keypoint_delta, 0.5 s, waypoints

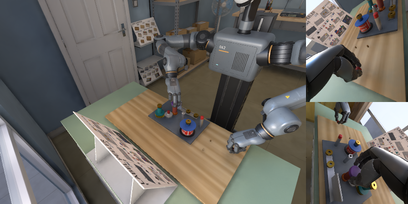R 90 550 657, -1 100 -1, 5 -1 -100, 36, tips 17 20 124, 26 73 125, 6 73 125, -14 42 56. L 327 611 387, 0 100 0, 100 0 -3, 6, tips 17 -36 123, 25 -59 125, 6 -58 124, -13 -41 57. Base. Camera 662, -4 64 77, 100 6 0

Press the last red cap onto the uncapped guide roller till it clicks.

R498485502500500510501500490t500497500i500504500m500504500r500499505 L422452582494500498506500499t501486495i499508497m500508496r500499499
